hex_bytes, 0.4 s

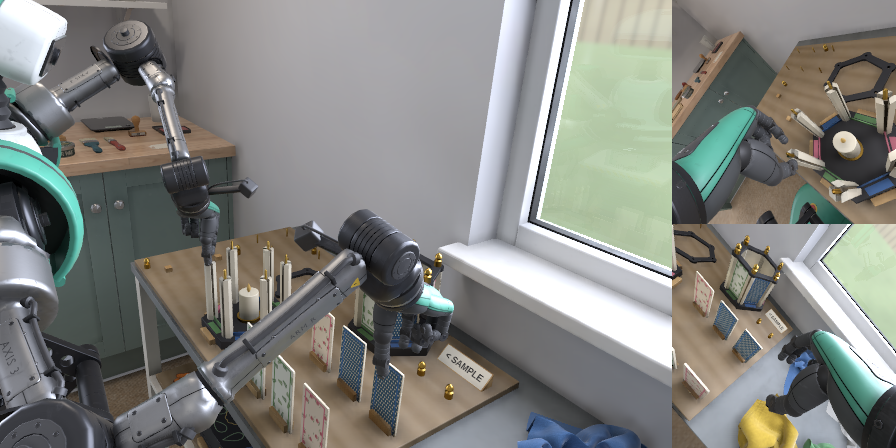R 97 407 563, -1 100 2, 58 -1 81, 55, tips 15 11 124, 24 79 126, 6 82 125, -10 40 66, -21 39 59. L -229 460 938, -1 100 1, 6 1 -100, 14, tips 15 -27 125, 16 -69 125, 7 -44 65, -9 -41 58, -21 -38 56. Base. Camera 637, 2 38 92, 100 -4 0

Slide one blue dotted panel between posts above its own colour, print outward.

8888F88A98058058D0B997FF88B8008017A18017FD77D80180080080080080080087A4A366B802808B53CBC8008008008008008007F38028417FA80382B7F380180D800800800
